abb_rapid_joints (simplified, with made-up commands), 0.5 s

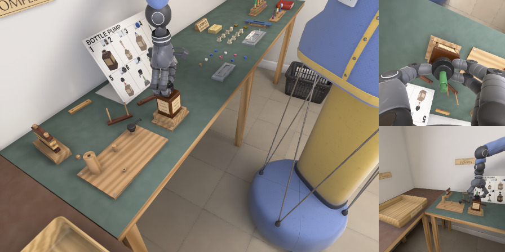R joints 108 47 -117 121 -73 4 109, 645 -264 146, 0 -1 -100, 61 79 -1, 37, tips 0 -30 158, 15 30 160, -15 30 160. Torso joints 717. Base. Camera 829 449 651, -25 -68 -69, -93 38 -3
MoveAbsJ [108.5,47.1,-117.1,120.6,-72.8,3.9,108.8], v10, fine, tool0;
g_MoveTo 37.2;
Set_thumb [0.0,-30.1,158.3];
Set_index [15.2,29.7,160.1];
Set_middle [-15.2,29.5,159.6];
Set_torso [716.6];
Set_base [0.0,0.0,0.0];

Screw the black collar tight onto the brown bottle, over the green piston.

MoveAbsJ [108.9,47.0,-117.8,120.7,-72.4,4.1,112.1], v10, fine, tool0;
g_MoveTo 40.9;
Set_thumb [0.0,-32.4,158.5];
Set_index [15.2,32.1,160.4];
Set_middle [-15.2,31.8,160.0];
